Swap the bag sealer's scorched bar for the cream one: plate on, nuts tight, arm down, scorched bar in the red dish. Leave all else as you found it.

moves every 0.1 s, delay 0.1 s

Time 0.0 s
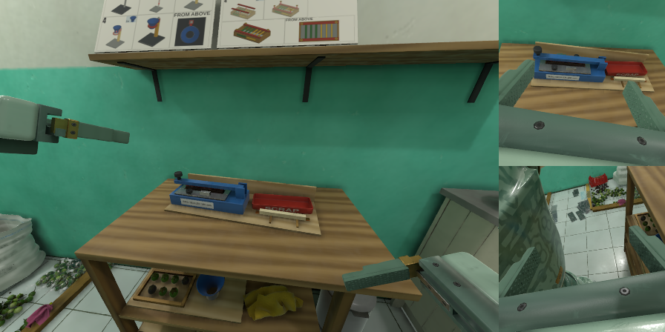C523 R527561271408538504506503600110e604600238 L428521332535539585592502461110e367559278 E519523

hold
B501501500
B504505502
R500500500 L500500500 B508511503
B512517504
B515521506
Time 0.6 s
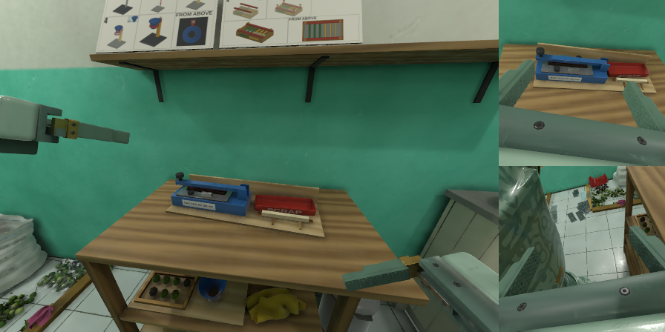C523 R527561271408538504506503600110e604600238 L428521331535538585592502461110e367559278 E519523

B519525508
B522530509
L499500501 B524534509
B526536510
B527537510
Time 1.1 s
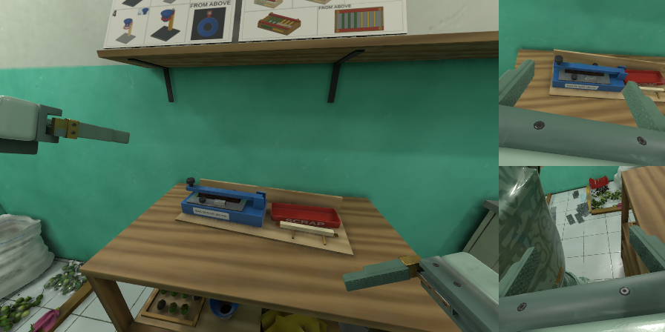C523 R528561271408538504506503600110e604600238 L428521332535539585592502461110e368559278 E519523

B528538511
B528539511
B528539511
B527538510
B526536510
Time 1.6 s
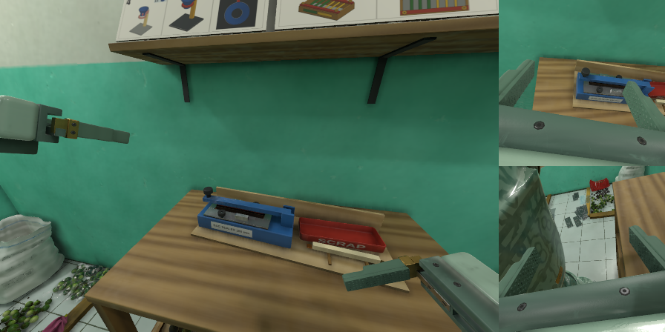C523 R528561271408538504506503600110e606600235 L428521332535539585592502461110e369559276 E519523

B524533510
B522530509
B519526507
B515521506
B512516505
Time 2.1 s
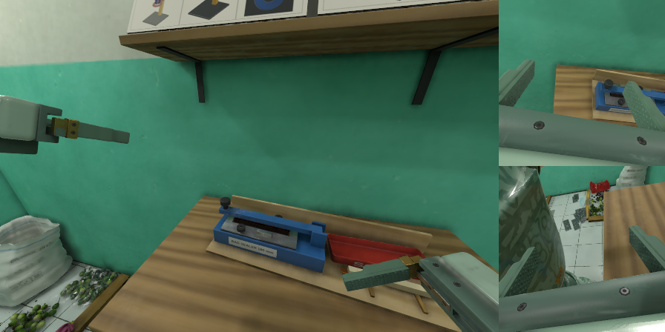C523 R528561271408538504506504600110e605600236 L428521332535539585592502461110e369559277 E519523

B508511503
B504505501
hold
hold
hold
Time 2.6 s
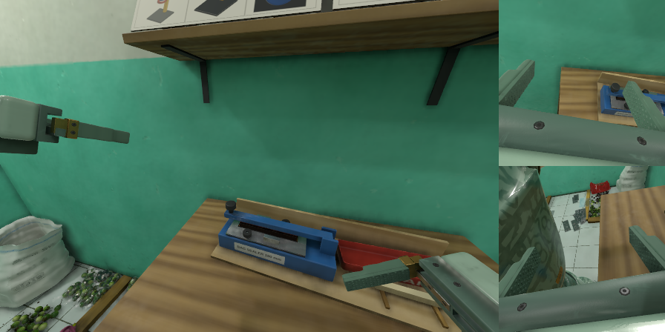C523 R527561271408538504506503600110e604600238 L428521332535538585592502461110e367559278 E519523

hold
E497502
E480513
E454529
E433543
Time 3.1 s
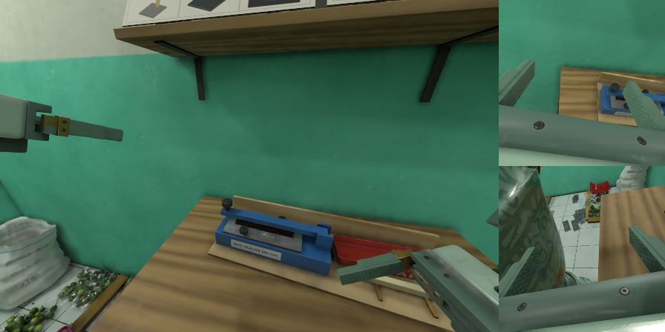C526 R524560273408538498499503600110e603599246 L421520326529539588595502468110e364558269 E515525

E432543
E452530
hold
hold
hold
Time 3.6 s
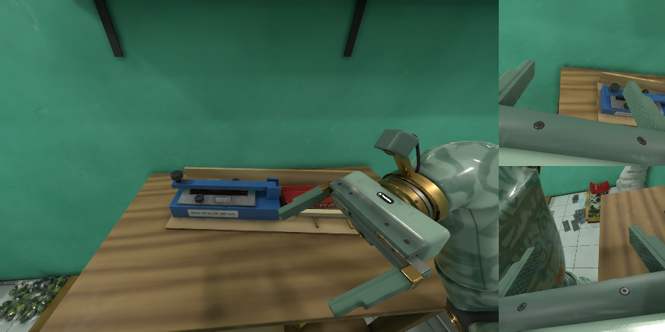C535 R513557279411538475475503597110e596595271 L400517306507539592600502491110e358554236 E501534

hold
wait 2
R489501510500504498460
R478502522499509495460
R470502530499512493467
R465502535499513493500
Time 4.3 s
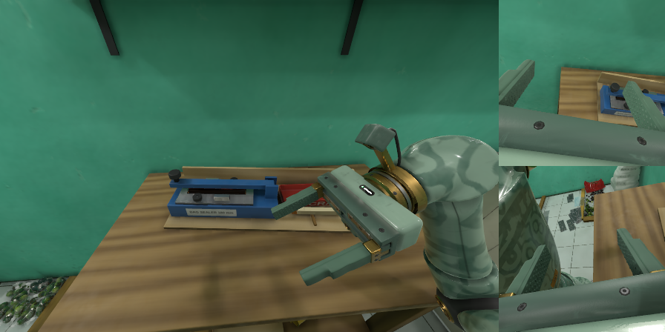C535 R506557286411542482483506598065e592591278 L399517305507539592600502492110e358554236 E501534

R465503536499514493500e476483525
R464503537500515492500e474482524
R465503536500515492500e474479523
R465502536500515492500e473478521
R465503536499515492500
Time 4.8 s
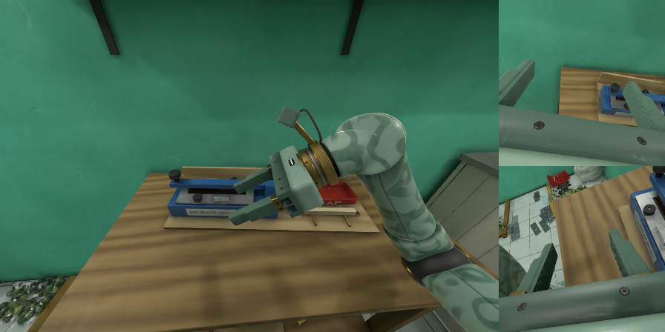C535 R488559305416555503509508599065e578581291 L399517305507539592600502492110e358554236 E501534

R464503537499515492500
R465503536500515492500
R465503536500515492500
R466503536500515492500
R466503535500515492500e466467509
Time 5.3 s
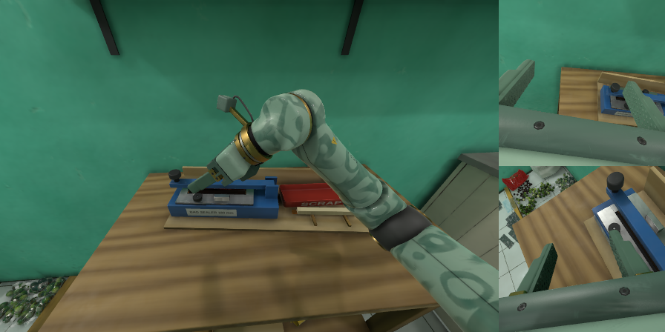C535 R471562324428566521533507594065e564570298 L399517306507539592600502492110e358554236 E501534

R466502535500515492500e467461507
R467502534500515493500e464459503
R472502529500513494500e466466499
R479501522500509495500e472474496
R489500512500505497500e483485497
